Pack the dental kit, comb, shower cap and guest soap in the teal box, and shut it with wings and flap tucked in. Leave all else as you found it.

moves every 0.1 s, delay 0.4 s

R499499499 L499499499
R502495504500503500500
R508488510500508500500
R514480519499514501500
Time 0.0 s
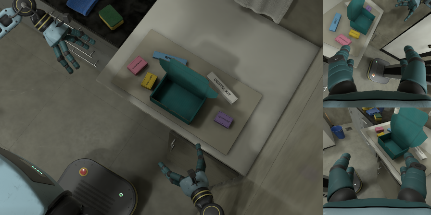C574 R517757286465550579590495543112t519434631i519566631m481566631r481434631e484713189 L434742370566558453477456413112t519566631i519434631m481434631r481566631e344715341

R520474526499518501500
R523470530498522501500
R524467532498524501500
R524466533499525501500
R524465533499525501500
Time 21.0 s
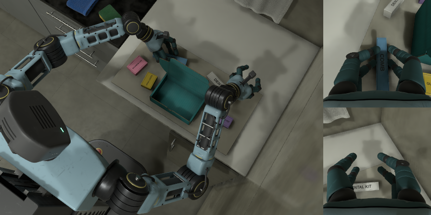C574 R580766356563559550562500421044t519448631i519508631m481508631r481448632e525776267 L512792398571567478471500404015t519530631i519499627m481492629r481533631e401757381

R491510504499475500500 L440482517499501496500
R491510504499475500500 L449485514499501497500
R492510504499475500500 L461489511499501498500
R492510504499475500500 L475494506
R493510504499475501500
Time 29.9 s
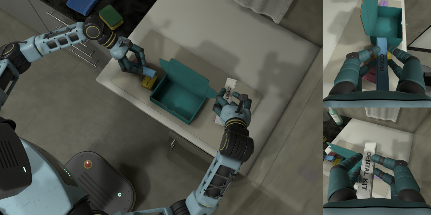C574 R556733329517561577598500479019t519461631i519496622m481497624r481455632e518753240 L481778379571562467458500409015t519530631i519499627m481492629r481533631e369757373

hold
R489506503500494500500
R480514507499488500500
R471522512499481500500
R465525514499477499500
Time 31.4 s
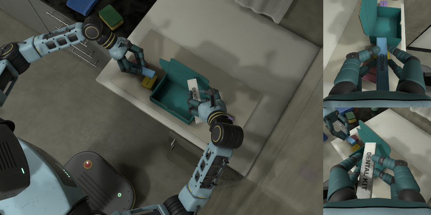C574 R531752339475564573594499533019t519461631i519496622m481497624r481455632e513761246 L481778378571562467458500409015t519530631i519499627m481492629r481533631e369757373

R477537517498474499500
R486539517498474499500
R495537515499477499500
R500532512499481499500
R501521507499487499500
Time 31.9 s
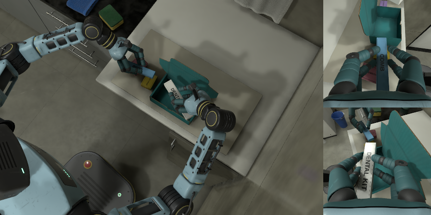C574 R517764346452565558576499565019t519461631i519496622m481497624r481455632e510762255 L481778379571562467458500409015t519530631i519499627m481492629r481533631e369757373

hold
hold
hold
hold
hold
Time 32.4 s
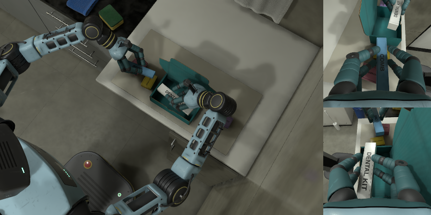C574 R515777351438567542556500583019t519461631i519496622m481497624r481455632e507756266 L481778379571562467458500409015t519530631i519499627m481492629r481533631e369757373

R499500499
hold
R499500498
R500500498
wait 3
R499511500500497500500
R499522502500495500500
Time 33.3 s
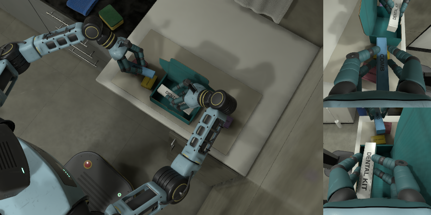C574 R515778351438567541555500584019t519461631i519496622m481497624r481455632e507756266 L480778379571562467458500409015t519530631i519499627m481492629r481533631e369757373

R499533503500495500500
R499537502
R499534500
R499528499
R499518498
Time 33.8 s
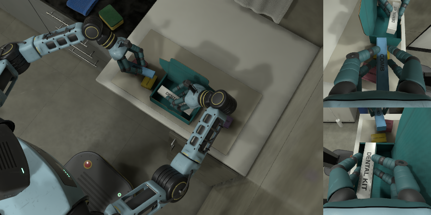C574 R515783352436567538552500586019t519461631i519496622m481497624r481455632e506755268 L480778379571562467458500409015t519530631i519499627m481492629r481533631e369757373

hold
hold
hold
hold
hold
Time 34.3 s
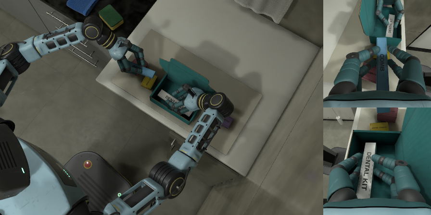C574 R515794352436567537551500586019t519461631i519496622m481497624r481455632e505756270 L480778379571562467458500409015t519530631i519499627m481492629r481533631e369757373

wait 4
Ri500499499m500505503r500495500
Rr500494499
Rr500494499
Rm500504502
Rr500499500
hold
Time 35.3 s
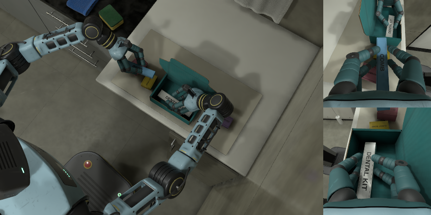C574 R515794352436567537551500586018t519461631i519496622m481500626r481452632e504756270 L480778379571562467458500409015t519530631i519499627m481492629r481533631e369757373

Rm500501501r500501500
hold
Rm500501501
Rm500501501
Rm500501501
Rm500501501
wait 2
R499488498t500496500i500541510m500535502r500507500 L501493507500494500500
R498477498t500490500i500554509m500544501r500501499 L503486515500488499500
R496465498m500537500r500499500 L505479523500482499500
R490461501501501499500t500494500m500526497 L506475528500479499500
R476466509500503499500m500518496r500495499 L506473531500476499500
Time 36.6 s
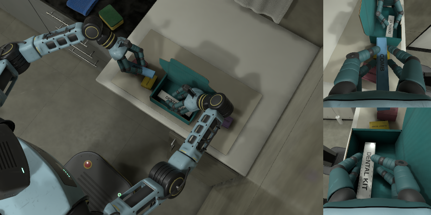C574 R515794352436567537551500586026t519460631i519503625m481512631r481451631e505756270 L481778379572562467459500409015t519530631i519499627m481492629r481533631e369757373

R461474519500505499500i500504500m500514496r500493499 L507473533501475498500
R449482527500506500500t500498500m500512497r500491499 L507476534501475498500
R442486531500506500500m500511497r500489498e485510510 L508480535501475498500
R440488533500506500500t500496500r500487498 L508486537500475498500
R440489533500507500500r500486498 L509492538500474498500
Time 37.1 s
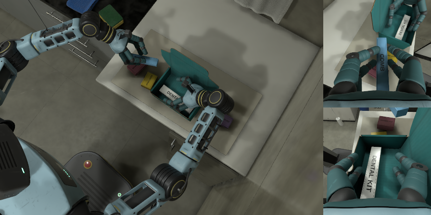C574 R511782354438568539552500585079t519453631i519548631m481548632r481457632e505757268 L483770389578561485482500402015t519530631i519499627m481492629r481533631e369753374

R441494536500507500500r500484498 L510498539500474499500
R444500539500507500500t500494499m500508497r500483497 L511501539501475499500t500499500i500501499r500496500
R454512542500506499500m500507497r500482497 L510503535501477499500t500497500
R468521542500506499500m500496501r500499499 L507503529501481499500
R481525536500506499500t500501500m500492502r500506501 L505502518501487499500t500499500r500500501
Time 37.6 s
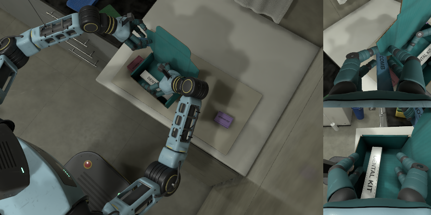C574 R490777367442569544560500580078t519455632i519549631m481551631r481458632e498761273 L486764404579560512515500401017t518531631i519498628m481492629r481532631e372750375

R490522526r500509501 L502501509t500501500r500501500
Rt500502500r500506501
L500499499500499500500
hold
Rm500498501
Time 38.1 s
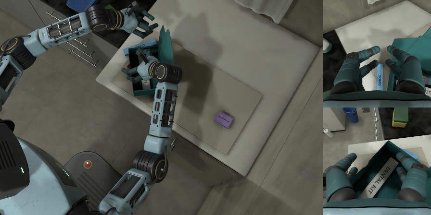C574 R475783383446569548567501575084t519449631i519549631m481553630r481446630e489758283 L489765417574559532540500408014t518529631i519499627m481496627r481529631e378750374

L500500499
R500499499t500503500i500498500m500496501r500503500 L500499499
R499498497500504500500t500513500i500488500m500488500r500513500 L498499504
R498496494499509500500t500513500 L495499510
R497495491498515499500t500513500i500489500m500488500r500512500 L492499517
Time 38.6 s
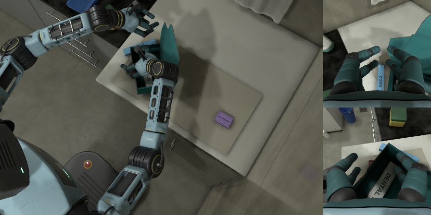C574 R475785385447569549568500574083t519450631i519549631m481550631r481451631e488758284 L489765417574559533541500409015t518530631i519499627m481496627r481530631e378750374

R496494489497519499500t500512500i500488500m500488500r500512500 L490499522
R495495488497522499500t500512500i500488500m500488500r500512500 L490499522
R496497488497523499500t500512500i500488500m500488500r500512500 L490499520
R496498489497523499500t500505500i500488500m500488500r500511500 L493499514
R496499490497523499500t500505500i500494500m500495500r500505500 L496499508
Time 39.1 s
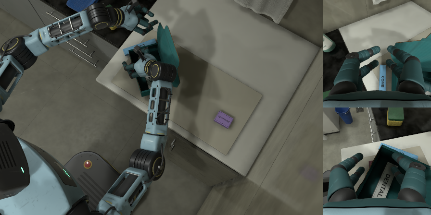C574 R474784384453571553575500566056t519466631i519537631m481538631r481464631e489763280 L488765421574559533541500409015t518530631i519499627m481496627r481530631e378749375

R496499490497523499500i500495500m500494500r500504500
R496500490497522498500i500495499m500496499r500504499
R497501491498518498500i500498500m500498500r500501500
R497503492498514499500m500498500r500501500
R498505494499510500500
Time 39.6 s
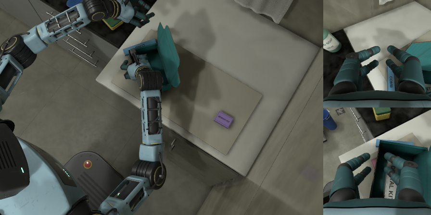C574 R473783380474574562593501537026t519480631i519522631m481523631r481478631e490769274 L485765428574559533541500409015t518530631i519499627m481496627r481530631e378748375

R498506495499507500500
R498507496499504500500
R499508497
R500509498
R500509498
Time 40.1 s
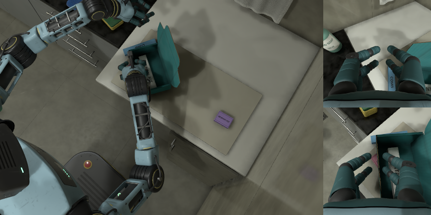C574 R473784378487576564598500520023t519480631i519520631m481520631r481480631e488772272 L485765428574559533541500409015t518530631i519499627m481496627r481530631e378748375

R500507498
hold
hold
R500500499
hold
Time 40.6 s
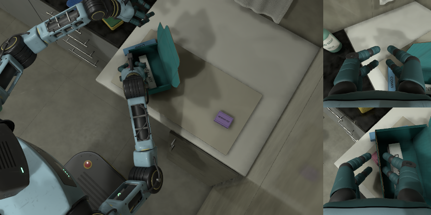C574 R472788377489576563599500517023t519480631i519520631m481520631r481480631e487773271 L485765428574559533541500409015t518530631i519499627m481496627r481530631e378748375

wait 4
L500498498
hold
hold
L500499498
hold
hold
R501499498500498500500t500505500i500494500m500495500r500504500
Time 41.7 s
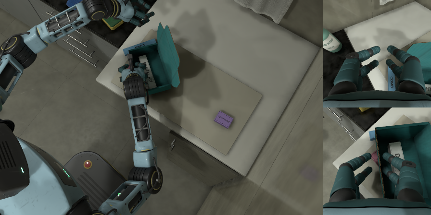C574 R472789377489576563599500517023t519480631i519520631m481520631r481480631e487774271 L485765428574559533541500409015t518530631i519499627m481496627r481530631e378748375

R502499498500496500500
R504499498500493500500t500505500i500494500m500495500r500504500
R504499498500492500500t500505500i500494500m500495500r500504500
R504500498500492500500t500505500i500494500m500495500r500504500
R503500498500493500500t500505500i500494500m500495500r500504500
Rt500505500i500494500m500495500r500504500
Rt500505500i500495500m500495500r500504500
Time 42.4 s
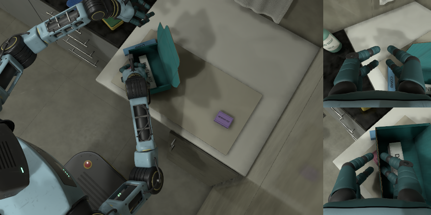C574 R473789377485577563597500523010t519487631i519513631m481514631r481485631e488773271 L485765428574559533541500409015t518530631i519499627m481496627r481530631e378748375

Rt500505500i500499499m500495500r500504500
Rt500499500i500499499m500498500r500504500
Rt500499499m500500499r500504500
R500498498t500505498i500494498m500495498r500503499
R500493498t500512496i500484493m500485493r500513494
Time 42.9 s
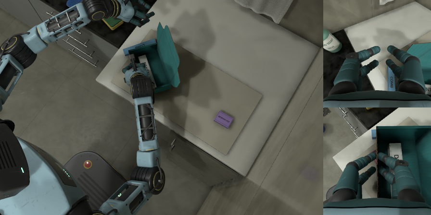C574 R474789377481577561596500529000t519493632i519508632m481508632r481491631e489772271 L485765428574559533541500409015t518530631i519499627m481496627r481530631e378748375

R500487498t500517492i500476487m500476487r500521488
R500483499t500517491i500474484m500474485r500524486
R500482499i500473484
R500486499m500476485
hold
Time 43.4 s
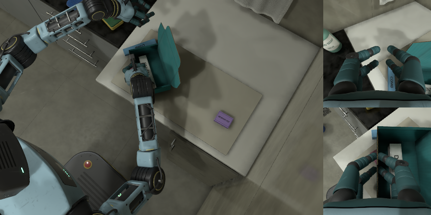C574 R474787377481577561596500529000t519495631i519507632m481506631r481493631e489772271 L485765428574559533541500409015t518530631i519499627m481496627r481530631e378748375

hold
hold
hold
hold
R505500492501496499500
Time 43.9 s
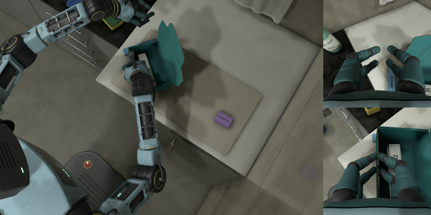C574 R474783377481577561596500529000t519495631i519507632m481505631r481493631e490770272 L485765428574559533541500409015t518530631i519499627m481496627r481530631e378748375

R512500485501493499500e512500489
R519501477501489499500e518500482
R524501472500486498500
R526501469500484498500
R527501468500483498500
R527501467500483498500
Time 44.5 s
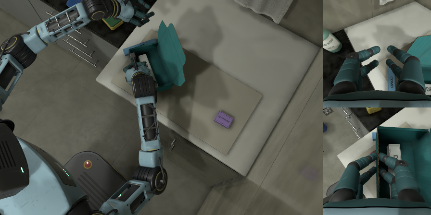C574 R477783374478576561594499534000t519495631i519507632m481505631r481493631e493771269 L485765428574559533541500409015t518530631i519499627m481496627r481530631e378748375

R528502467500483498500
R528502467500483498500
R528502468501483499500
R528502468501483499500
R527502468501484498500
